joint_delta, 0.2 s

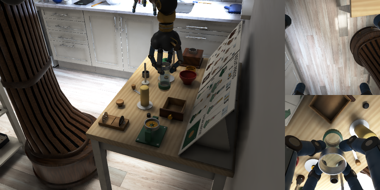R joints -31 101 107 88 79 73 -31, 754 -346 1061, 1 0 -100, -92 39 -1, 44, tips 0 -31 178, 31 0 178, -1 32 178, -32 0 179. L joints 60 101 -93 106 -81 84 -25, 662 345 1142, 0 0 -100, 35 -94 0, 195, tips 0 110 179, 110 0 179, 0 -110 179, -110 0 179. Torso joints 406. Base. Camera 719 -1293 1576, -6 82 -57, 100 6 -3

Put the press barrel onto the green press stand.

R535513497504487504380485t500529483i462499476m501460474r542501473 L501500500500500500500500 B500500500
